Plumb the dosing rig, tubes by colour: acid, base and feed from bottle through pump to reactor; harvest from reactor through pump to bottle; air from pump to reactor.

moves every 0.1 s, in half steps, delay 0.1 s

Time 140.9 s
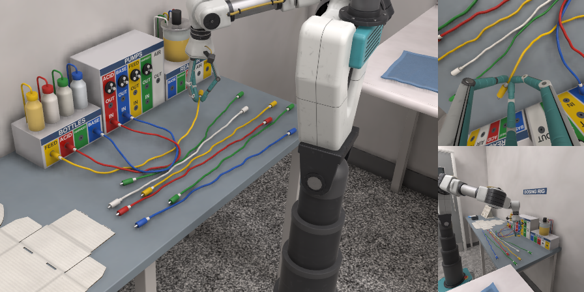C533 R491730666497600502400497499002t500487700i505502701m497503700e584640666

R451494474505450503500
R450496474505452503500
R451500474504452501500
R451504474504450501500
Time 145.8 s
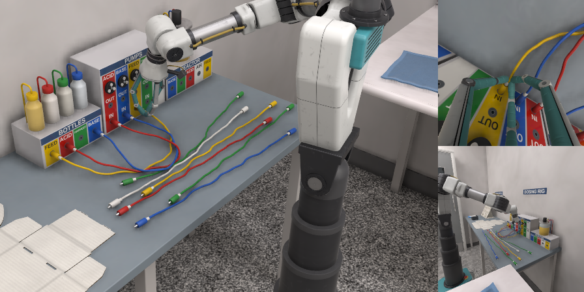C533 R454741662480597516444502417000t500488699i504501700m498502699e558650659

R494494502t500531486i460478475m537477475
R501496497t500524491i468483483m529482483
R506498494t500520493i474486487m524485487
R508498493t500516494i478488489m520487489
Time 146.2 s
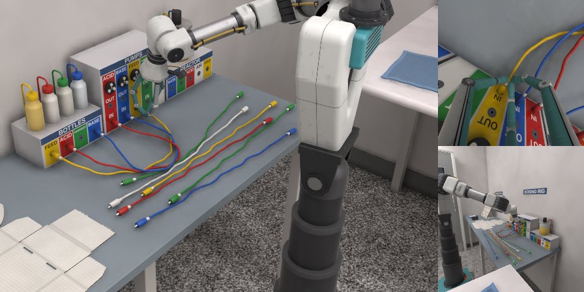C533 R454741661479596516444502417000t500488699i504501700m498502700e559650659

R506498494t500514495i480490491m517489491
Rt500513496i483491493m515490493
Rt500506499i491496497m507495497
Rt500505499i492497497
Rm507495497
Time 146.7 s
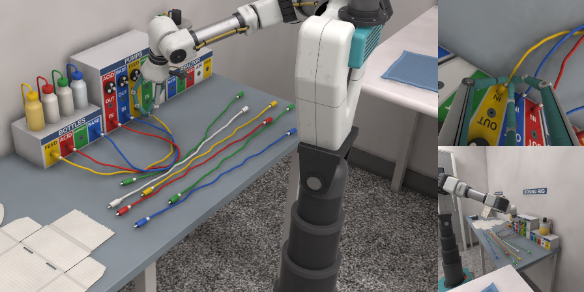C533 R455741661478596516445502417002t500487700i504502700m496503700e559650659

hold
Rt500505498i494497497m506496497
R501498496t500500499i502502498m498501498
R499498496t500495500i510507499m489506499
Rt500493500i513508500m487507500
R501490497t500494501i511506501
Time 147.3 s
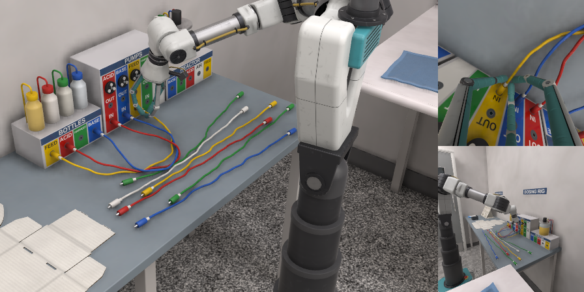C533 R455742661478596516445502417023t500481699i515509699m485509700e559650659

R506478498500502500500t500497500
R516466499498508501500
R531458505494518500500e528476516
R545460510492528501500
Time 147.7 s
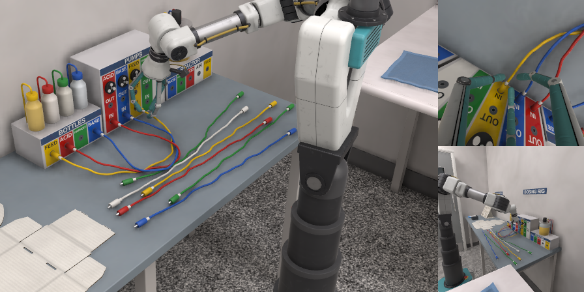C533 R458737661479596516440500420028t500479700i518510700m483510700e561649661

R557470521487538500500
R565486525485544501500
R568494528485548499500
R571500529487548498500
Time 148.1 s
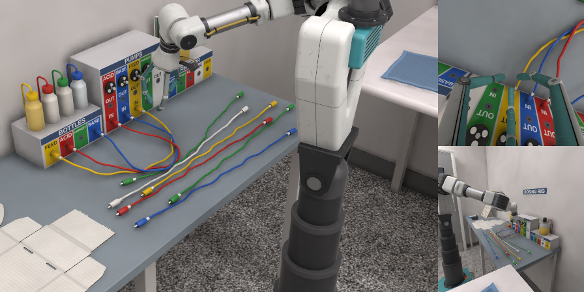C533 R468735665483598513422494438028t500479700i518510700m483510700e570646663

R569502530487548498500
R568504528487550498500
R569504530487550498500
R568502528487550498500
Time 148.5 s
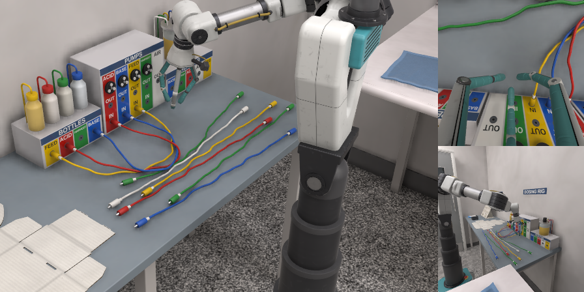C533 R478736670486598510409492459028t500479700i518510700m483510700e578644665

R568504528488550496500
R568504528488548496500
R569504530490550495500
R569504530490550495500
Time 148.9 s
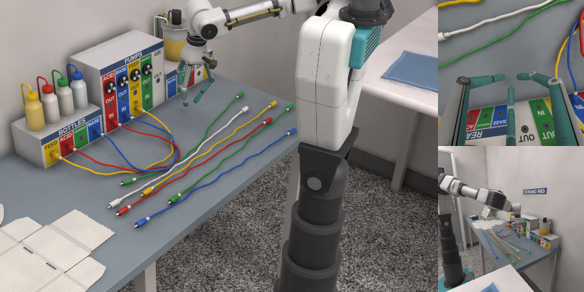C533 R491737676491599506401492491028t500479700i518510700m483510700e586642665

R569504530492550494500
R569502530492550494500e539478502
R568504528492550494500
R569504530492550494500
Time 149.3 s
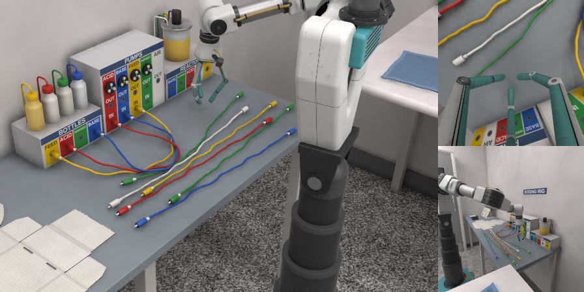C533 R503738681496600503402495520028t500479700i518510700m483510700e593639666

R568504528492548494500
R561504526494542494500
R549502520496534495500
R531500511499524496500
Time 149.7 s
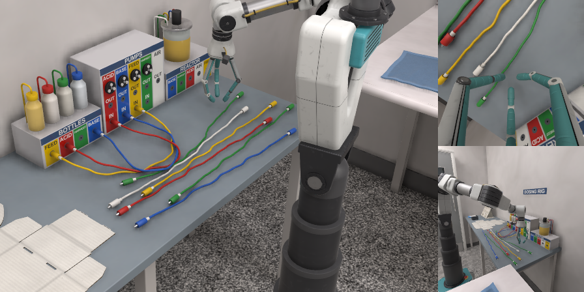C533 R512739685499600500408499540028t500479700i518510700m483510700e598637666

R518498505
hold
hold
hold
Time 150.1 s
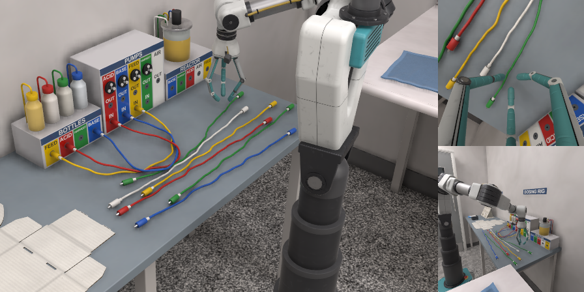C533 R514739686500600500411500545028t500479700i518510700m483510700e599636665

R509504514
R520510536500498500500
R536520564500496500500
R546528582500494500500
R544534576
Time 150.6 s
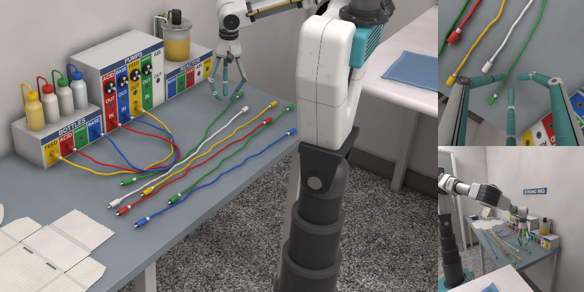C533 R519742694500600500410500544028t500479700i518510700m483510700e600637665

R534536558500496500500
R521534533
R509526514t500503500i497498500m503498500
R503516503t500505500i495497500m505497500
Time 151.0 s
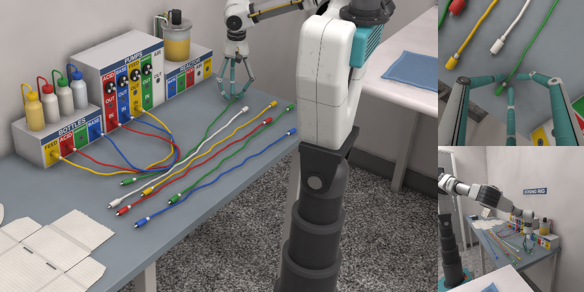C533 R523748702500600499409500542028t500479700i518510700m483510700e599638665

R502508499t500505500
Rt500505500i495497500m505497500
Rt500505500i495497500m505497500
Rt500505500
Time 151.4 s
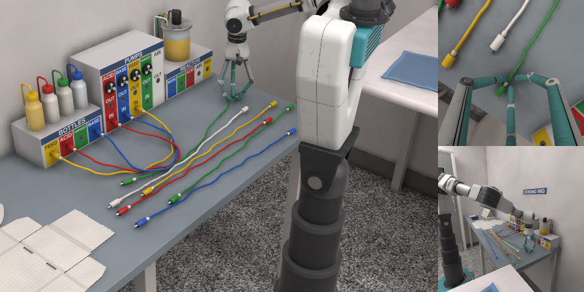C533 R523749703500600500409500542013t500487700i511506699m489506699e599639665

Rt500505500i496498500m504497500
Rt500505500i495497500m504497500
R501502496t500506500m500499500
R501488496t500507500i495497500
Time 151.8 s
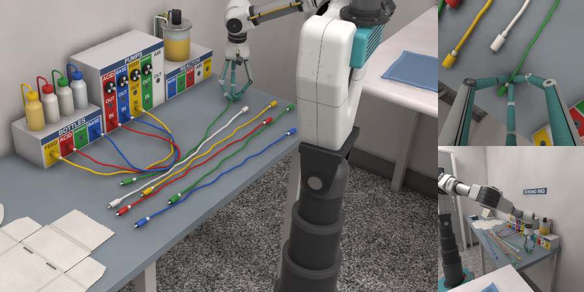C533 R523749703500600500409500542009t500489700i509506700m491506700e599639665

R501472496t500507499i494496499
R501458497t500504498i496497498m502497499
R501448497t500509497i490494496m509493497
R501460497t500510496i489493495m510492496
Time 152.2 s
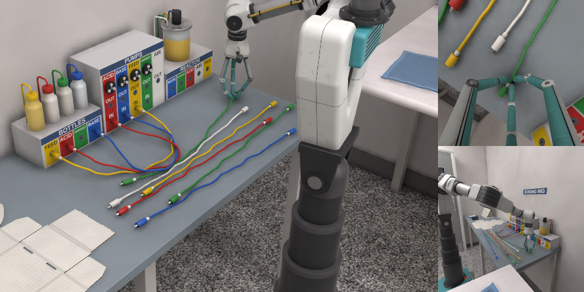C533 R523744703500600500409500542008t500491701i509506701m491507700e601637665

R499476496t500509497i490494496m508493497
hold
hold
Rt500509497i490494496
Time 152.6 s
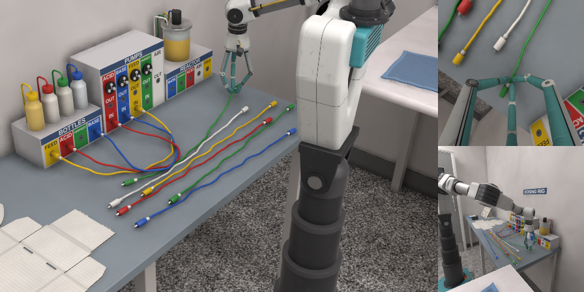C533 R523741703500600500409500542006t500491700i509505700m493507700e601636665

Rm507493497
R499494496500496500500t500510497i489494496
R496490495500490500500m508492497
R490484495501480502500
R483476493503470501500t500510496i489493495m507491496
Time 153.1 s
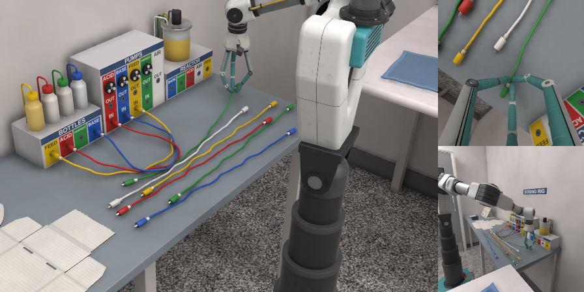C533 R523741702500600500408500539006t500492701i508505700m494508700e601636665

R477470493503460501500
R474466492503454503500
R472464490503452503500
R473466490503452503500e490492503
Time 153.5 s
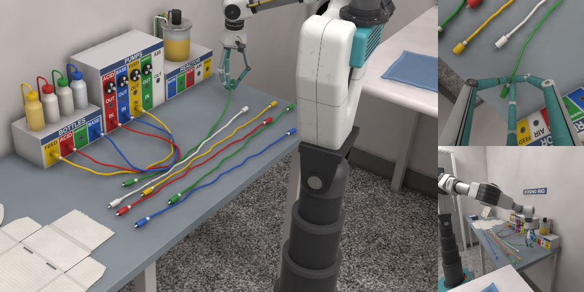C533 R518736702498600501401498515005t500491700i508505700m495507699e601635666

R472470490503452501500e486494502
R469476489503450501500e482496504
R469484489504450501500
R467490490505450503500
